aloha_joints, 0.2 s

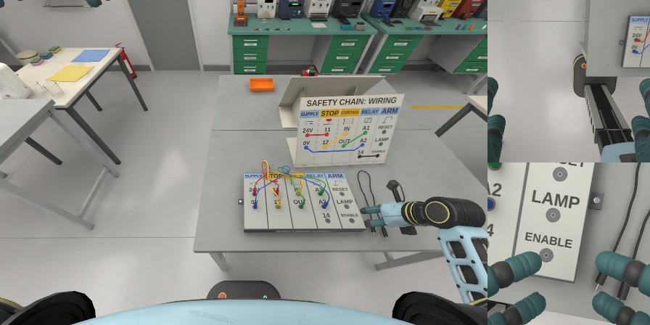R joints -34 34 31 123 50 -79 76, 351 -419 951, 36 9 -93, 18 -98 -2, 36, tips 19 -26 110, 19 26 111, -19 26 110, -19 -26 110. L joints 153 24 -138 53 -39 115 -74, 468 270 1468, 0 0 -100, 0 -100 0, 112, tips 19 66 131, 19 -66 131, -19 -66 131, -19 66 131. Torso joints 832. Base. Head 0 53. Camera 127 -1 1524, 61 0 -80, 0 -100 0
[2.673, 0.410, -2.402, 0.920, -0.675, 2.004, -1.291, 1.00, 0.019, 0.066, 0.131, 0.019, -0.066, 0.131, -0.019, -0.066, 0.131, -0.019, 0.066, 0.131, -0.585, 0.590, 0.536, 2.142, 0.874, -1.384, 1.331, 0.32, 0.019, -0.026, 0.110, 0.019, 0.026, 0.111, -0.019, 0.026, 0.110, -0.019, -0.026, 0.110, 0.832, 0.000, 0.000, 0.000, 0.001, 0.919]

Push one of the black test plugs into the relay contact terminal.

[2.673, 0.411, -2.403, 0.921, -0.675, 2.005, -1.291, 1.00, 0.019, 0.066, 0.131, 0.019, -0.066, 0.131, -0.019, -0.066, 0.131, -0.019, 0.066, 0.131, -0.365, 0.770, 0.420, 1.862, 0.848, -1.610, 1.518, 0.32, 0.019, -0.027, 0.111, 0.019, 0.026, 0.110, -0.019, 0.027, 0.110, -0.019, -0.028, 0.111, 0.832, 0.000, 0.000, 0.000, 0.001, 0.919]
